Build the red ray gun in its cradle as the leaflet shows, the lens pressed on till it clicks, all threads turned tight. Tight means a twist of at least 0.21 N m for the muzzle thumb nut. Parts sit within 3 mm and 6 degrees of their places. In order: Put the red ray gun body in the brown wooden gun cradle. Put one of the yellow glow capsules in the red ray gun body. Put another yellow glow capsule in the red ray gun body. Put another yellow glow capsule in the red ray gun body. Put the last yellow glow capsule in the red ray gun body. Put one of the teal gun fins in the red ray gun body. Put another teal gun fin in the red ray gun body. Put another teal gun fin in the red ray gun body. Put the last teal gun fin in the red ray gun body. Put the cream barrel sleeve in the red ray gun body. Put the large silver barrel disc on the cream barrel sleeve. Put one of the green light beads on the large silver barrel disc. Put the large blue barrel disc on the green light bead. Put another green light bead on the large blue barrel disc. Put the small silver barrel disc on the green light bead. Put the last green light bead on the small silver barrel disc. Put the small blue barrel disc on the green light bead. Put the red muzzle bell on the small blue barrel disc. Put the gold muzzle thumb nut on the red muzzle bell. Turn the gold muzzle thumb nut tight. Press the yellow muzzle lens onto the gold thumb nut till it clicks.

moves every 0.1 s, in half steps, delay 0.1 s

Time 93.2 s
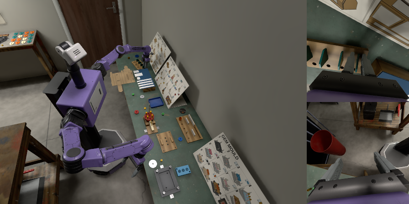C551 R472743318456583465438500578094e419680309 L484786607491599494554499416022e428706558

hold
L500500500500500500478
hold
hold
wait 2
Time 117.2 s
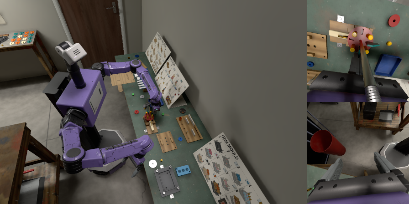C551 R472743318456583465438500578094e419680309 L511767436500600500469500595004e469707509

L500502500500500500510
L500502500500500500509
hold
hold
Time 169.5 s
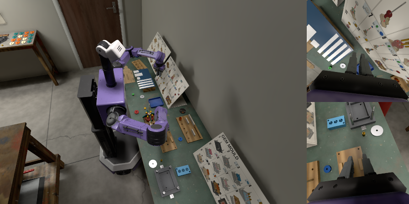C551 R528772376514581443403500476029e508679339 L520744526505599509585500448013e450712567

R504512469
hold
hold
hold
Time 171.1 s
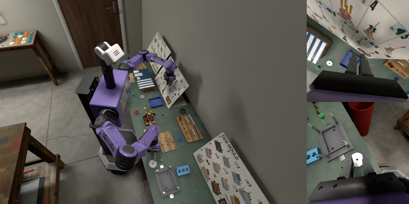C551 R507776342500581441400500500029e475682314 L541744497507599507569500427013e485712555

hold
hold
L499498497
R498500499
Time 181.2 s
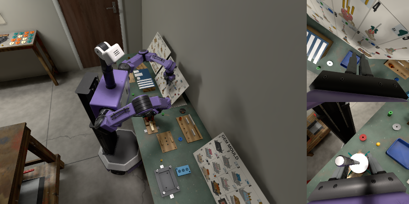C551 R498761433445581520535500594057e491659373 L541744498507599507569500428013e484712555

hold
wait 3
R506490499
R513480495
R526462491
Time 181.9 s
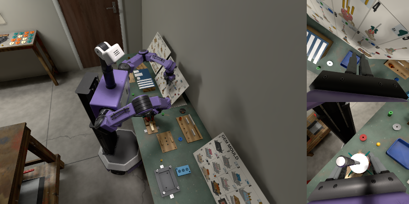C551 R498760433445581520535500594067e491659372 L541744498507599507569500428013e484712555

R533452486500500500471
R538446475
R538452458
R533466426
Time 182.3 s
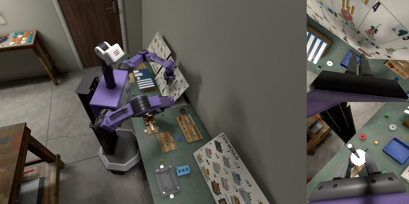C551 R503752430446581520535500594038e489656370 L541744498507599507569500428013e484712555

R531478398499502502500e485494432
R529490382499508502500
R528498379500518500500
R527506381500534500500
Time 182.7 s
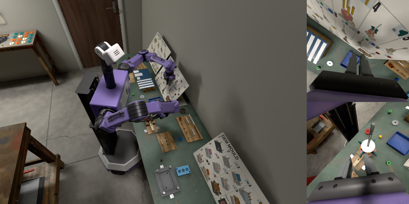C551 R509747414446581521537500593038e486655358 L541744498507600507569500428013e484712555

R528514384500548500500
R530518385499560502500
R532520384499564502500
R534522385500566500500
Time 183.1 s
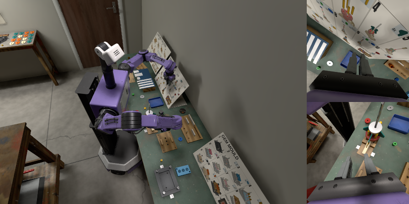C551 R514749392454581536561500579038e479654344 L541744498507600507569500428013e484712555

R534522385500566500500
R535522384498566499500e458514438
R536520382497566501500e459516443
R536522382498566499500
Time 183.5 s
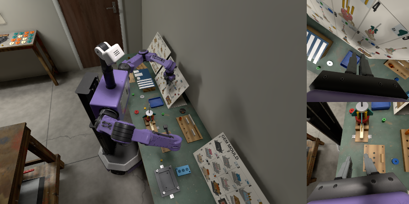C551 R521753371472581552589500547038e471656331 L541744498507599507569500428013e484712555

R537522380500566500500
R537522380500566500500
R538520379498566499500
R538520379497568501500
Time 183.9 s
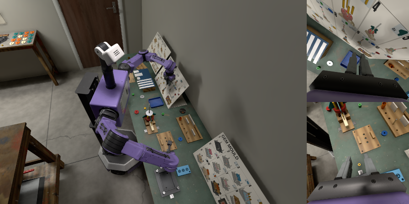C551 R527757348496580560600500506038e464660322 L541744498507599507569500428013e484712555

R538520376497568501500
R539520374498568499500
R537522373498566499500
R537522373498566499500
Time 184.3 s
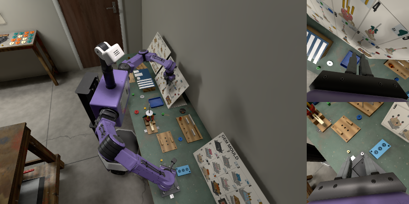C551 R534761326521581555593501463038e461664317 L541744498507599507569500428013e484712555

R536522372498564499500
R535526374498554499500
R532532377498540499500
R532538381498524499500
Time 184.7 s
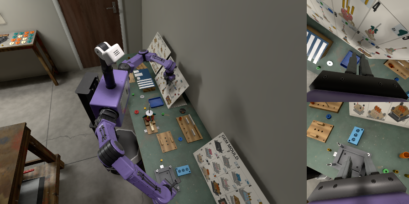C551 R540765302541581543571501430038e461670313 L541744498507599507569500428013e484712555

R531544386
R526550397
R519556414
R511552447
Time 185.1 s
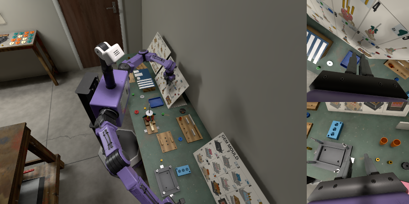C551 R545773281545581538564501423038e467686309 L541744498507599507569500428013e484712556

R507546478
R505528496
hold
hold
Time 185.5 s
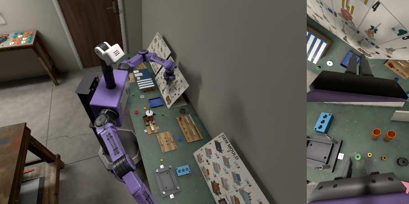C551 R546782274545581538564501423038e472698308 L541744498507599507569500428013e484712555

hold
hold
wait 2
R506510506
R511520512
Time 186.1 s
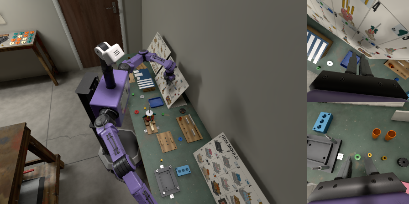C551 R547782274545581537564500423038e472698308 L541744498507599507569500428013e484712555

R515530517
R518530517500502500500
R513524513
R509516508
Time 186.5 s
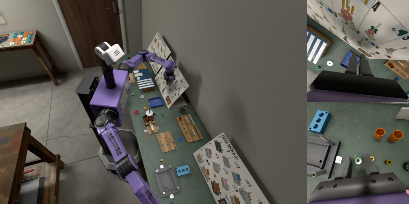C551 R550787277545581537563500422038e474701309 L541744498507599507569500428013e484712555

R504508505
hold
hold
R500500500500500500462
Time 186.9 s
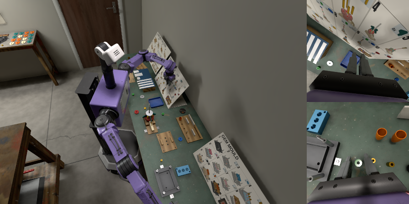C551 R550789278546581537563500422038e475702310 L541744498507599507569500428013e484712555

hold
hold
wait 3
R499480502500498500500
R497458508500492500500
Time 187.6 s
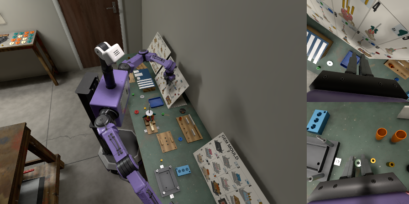C551 R550789278546581537563500422021e475702310 L541744498507599507569500428013e484712555

R493432529500472500500
R486418553500454500500
R481420579500450500500
R478432596502458501500
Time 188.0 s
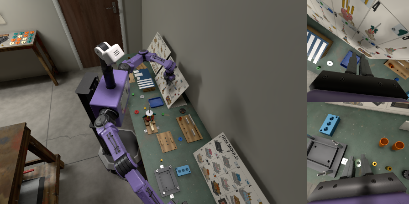C551 R549779282540581543574499432021e473695310 L541744498507599507569500428013e484712555

R476442607502466501500
R475450609502470501500
R477476598501474503500
R482504580501480503500
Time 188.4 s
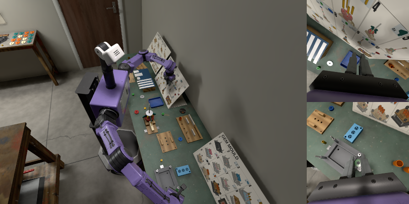C551 R546767300529581551587499451021e469680312 L541744498507599507569500428013e484712555

R491516549502488501500
R495510521
hold
hold
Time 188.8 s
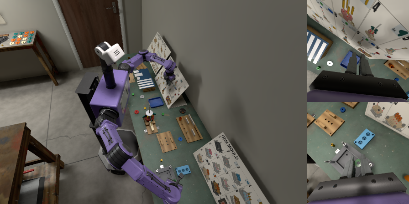C551 R543768311524581554591500460021e469676313 L541745498507599507569500428013e484712555

hold
hold
B494500495
B484500486
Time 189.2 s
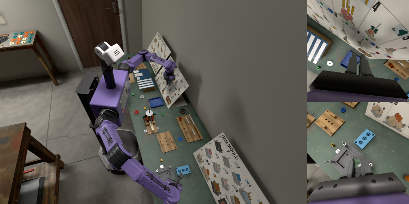C551 R543768311524581554591500459021e468676313 L541744498507599507569500428013e484712555

B473501475
R489496498 B463501465
L492494497 B453502458
B445502451
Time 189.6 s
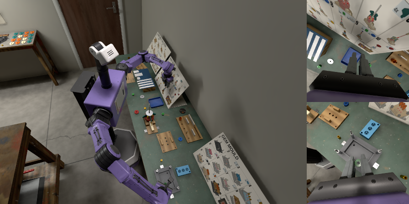C551 R525768305527581552589501454021e450676312 L535745491507600507564500423013e482712552

B439503445
R497496501 L497500501 B435503441
B432504439
B432504439
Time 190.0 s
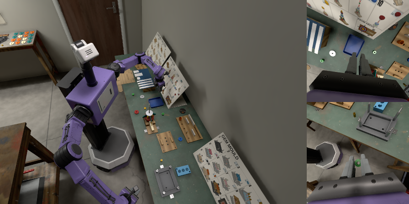C551 R478768295535581548580500440021e406676313 L518744477508599505551500414013e475712546

B434504441
B438503446
B443503451
B450502457
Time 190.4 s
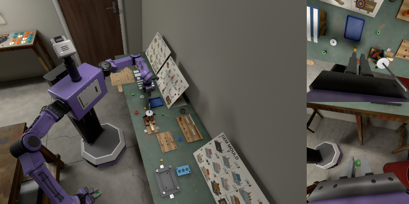C551 R424768292543581540568500427021e357676324 L496744465510599504535500406013e467712540

B459502464
L504502501 B470501473
R506502499 B481501483
R510504500 L507504500
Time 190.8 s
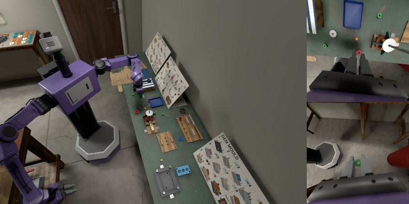C551 R390767296548581535559500420021e327676335 L481744460510599503524500403013e461712537

B501500505
R506502499 B507501516
B511501527
R502498501 L501500503 B516501537
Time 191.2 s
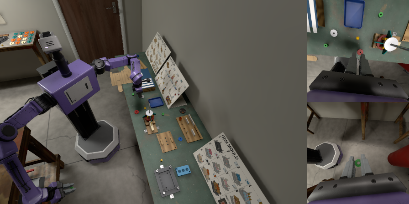C551 R393768297547581536561500420021e328676335 L481744462510599503526500403013e459712540

R503500502 B519501546
R506500502 B523501556
L503502502 B526502564
B528502570
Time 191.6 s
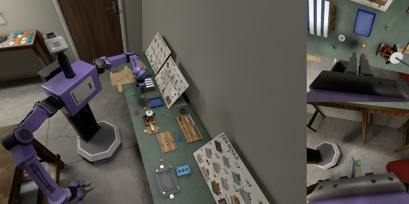C551 R422768301542581542571500430021e353676330 L486744477509599504539500408013e454712551

R503500502 B529502574
B530502576
L499498502 B531503579
B531503579
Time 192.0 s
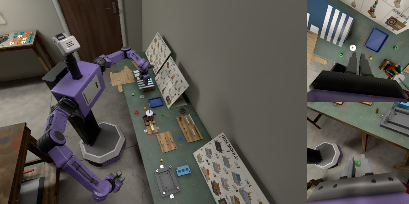C551 R467768316531581550585500447021e393676328 L491744501508599506558500418013e442712566

B530502575
B528502570
B525502566
B523502560
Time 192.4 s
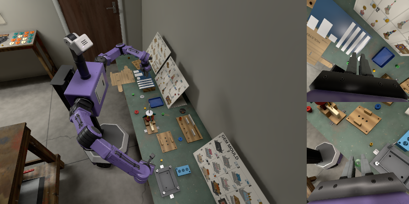C551 R508768341519581556595500467021e433676336 L490745527506600508575500434013e428712579

B519502549
R498498499 L498500499 B515501540
B511501529
R496498495 L498498496 B507501520
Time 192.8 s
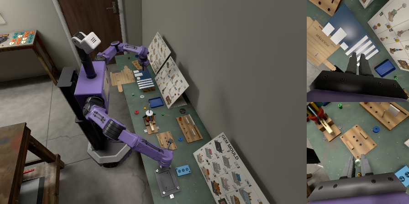C551 R534768364510581558599500483021e462676348 L485745544505600508585500447013e415712586

hold
R496500495 L499498497
L499498497
hold
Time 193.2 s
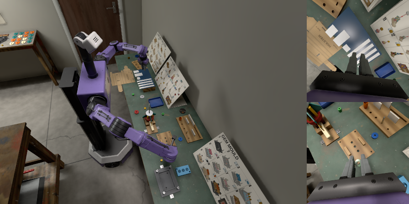C551 R536768367508581558599500485021e464676349 L485745546505600509586500448013e414712587

hold
hold
hold
hold
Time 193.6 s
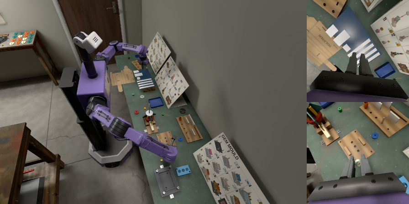C551 R536768367508581558599500485021e464676349 L484744546505599509586500449013e414712587

hold
hold
R499498502 B500500500
R491488513500494500500
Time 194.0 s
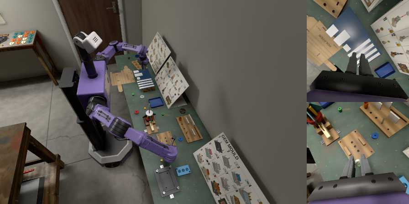C551 R536768367508581558599500486021e464676349 L484744546505599509586500449013e414712587

R484476528500486500500
R469456554500474500500
R458438573500464500500
R449426586500458500500
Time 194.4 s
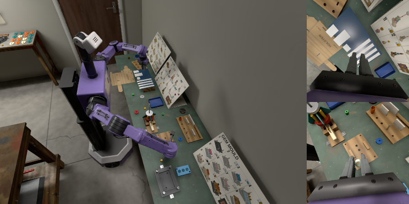C551 R533763373502581559600500496021e463673350 L484744546505599509586500449013e414712587

R447420590500456500500
R446420591501456503500
R445422588501456503500
R447422590501456503500
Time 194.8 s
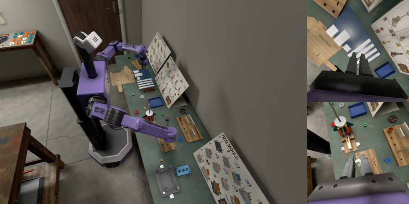C551 R523748390487581557597500523021e459662355 L484744546505599509586500449013e414712587

R447422590502454501500
R447420590502454501500
R445424588500456500500
R446432591500456500500e492474533
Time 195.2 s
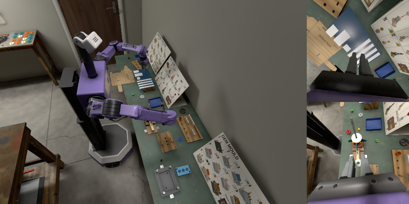C551 R514734406471581551587500550021e456654362 L484744546505599509586500449013e414712587

R445446593502456501500
R447468590502458501500
R451490583502464501500
R460500570502472501500
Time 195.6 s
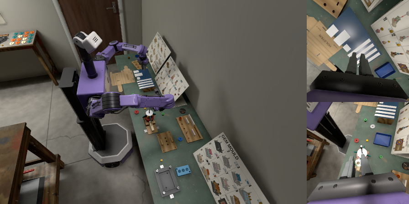C551 R504725423459581541570500571021e455650369 L484744546505599509586500449013e414712587

R467504555502478501500
R477502538500484500500
R486502524500490500500
R494500513
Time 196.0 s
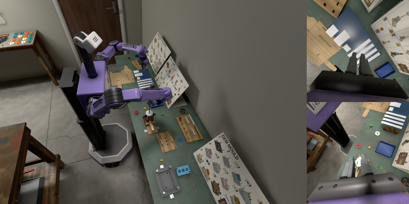C551 R498726433453581535560500580021e457649375 L484744546505599509586500449013e414712587

hold
R500500500
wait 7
R500502500
R499506502
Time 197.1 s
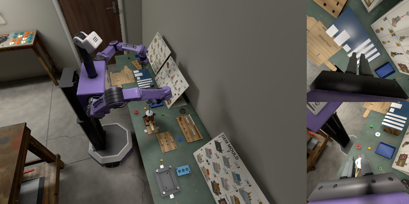C551 R498726434453581535559500581021e457649376 L484744546505599509586500449013e414712587

R499510502
R500510500
R500510500
R500510500
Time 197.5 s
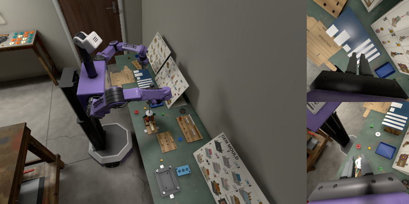C551 R498727434452581535559500581021e458649376 L484744546505599509586500449013e414712587

hold
R498504499
hold
hold
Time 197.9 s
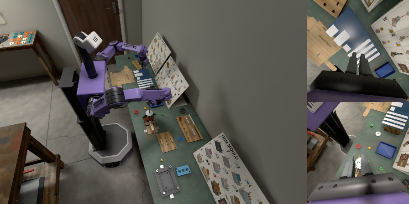C551 R498729434453581535559500581021e458649376 L484744546505599509586500449013e414712587

hold
R500512500
R500526500500498500500
R500552500
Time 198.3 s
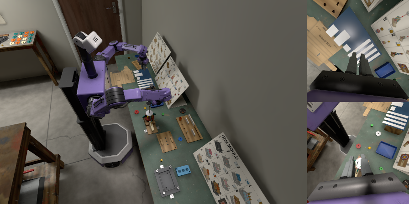C551 R498731434452581534558500581021e459650376 L484744546505599509586500449013e414712587

R500572500500500500500
R501586498
R500590500
R500588500
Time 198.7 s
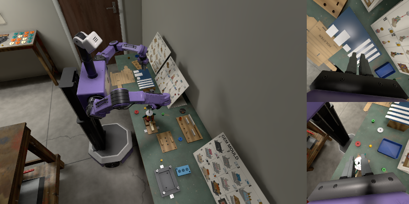C551 R498743434452581534558500581021e463653377 L484744546505599509586500449013e414712587

R500578500
R500558500
R500536500
R500516500
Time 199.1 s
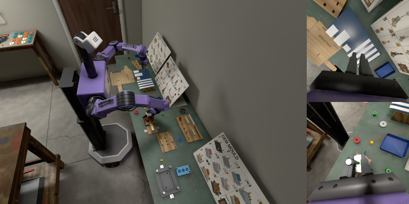C551 R498757434452581534558500581021e470659380 L484744546505599509586500449013e414712587

hold
hold
hold
R500500500500500500510
hold
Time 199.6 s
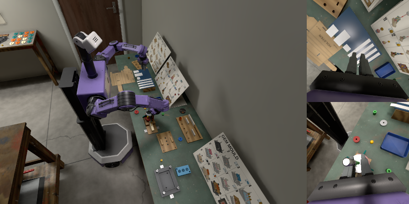C551 R498758434453581534558500581021e470659380 L484744546505599509586500449013e414712587

hold
hold
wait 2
R505492496 L497504515501496498540
R511480491e495500489 L493512536504492498540
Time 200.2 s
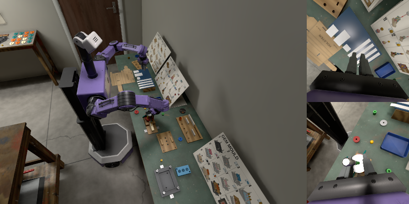C551 R498758434452581534558500581031e470659380 L484744546505599509586500449013e414712587

R520464485 L486522568508484496540
R528454476 L481530593511478495513
R542464449 L475536611513474495500
R551484421 L474538617513472495500
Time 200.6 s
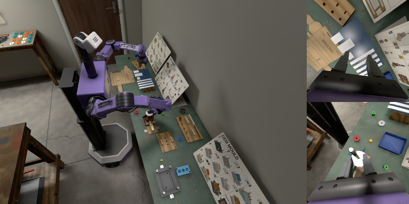C551 R503750429453581535559500581031e468658377 L481750562506599515592500460053e403710589

R557500401498500499500 L474538617516472494500
R557508391 L475538616515472496500
R548514390 L473538615517474497500
R532522389 L474538617517472497500
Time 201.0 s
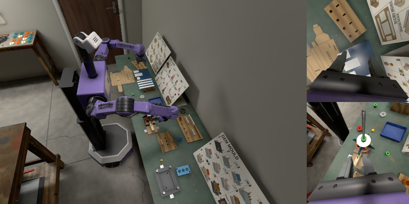C551 R512751412453581535559499581031e469661372 L477756582506597524597500476066e394707589

R510532389498498499500e498526453 L473538619517472497500
R494540387497498498500e490524447 L472538616516472498500
R484544388 L472538616516472498500
R481544393 L472536616516472498500
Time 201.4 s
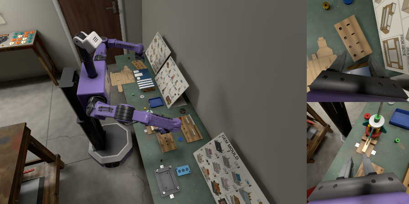C551 R514757391454582534558500581031e469667364 L472763604502594535600501493066e388705589

R483534414498500499500 L471538618517472500500
R489524442 L472538616516474501500
R494512469 L472538616516474501500
L472538616516472501500
